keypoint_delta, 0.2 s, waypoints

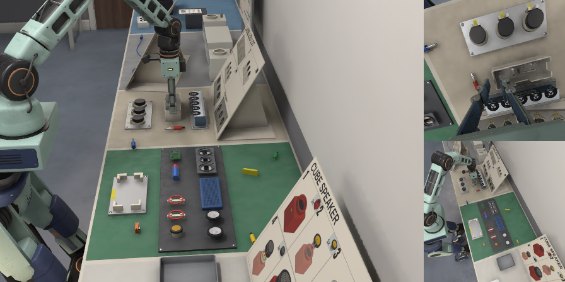R -150 838 1850, 1 100 1, -7 -1 100, 27. Base. Camera 894, -1 47 88, 100 2 0

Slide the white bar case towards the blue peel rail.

R501514501499500503499500494 B500500500
